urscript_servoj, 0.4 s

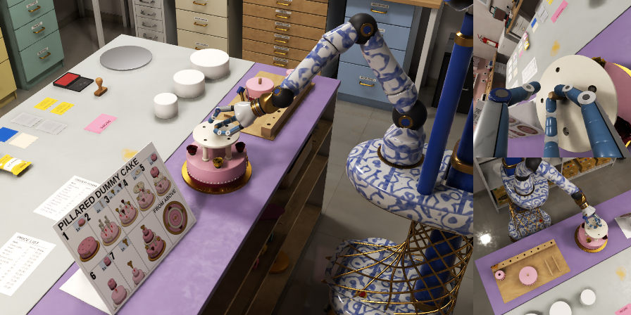R joints -1 31 41 109 60 -29 111, 621 313 195, 79 30 -54, -48 -25 -84, 21, tips 0 -30 146, 13 5 147, -12 5 147. Torso joints 498. Base. Camera -163 1659 1245, 37 -71 -60, -88 -47 0
servoj([-0.0106, 0.5389, 0.7221, 1.8994, 1.0440, -0.5016, 1.9383])
rq_move(217)
set_thumb([0.000, -0.030, 0.146])
set_index([0.013, 0.005, 0.147])
set_middle([-0.012, 0.005, 0.147])
set_torso([0.498])
set_base([0.000, 0.000, 0.0000])

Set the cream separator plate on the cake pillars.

servoj([-0.0114, 0.5574, 0.7237, 1.8987, 1.0173, -0.5137, 1.9568])
rq_move(242)
set_index([0.008, 0.007, 0.146])
set_middle([-0.009, 0.007, 0.147])
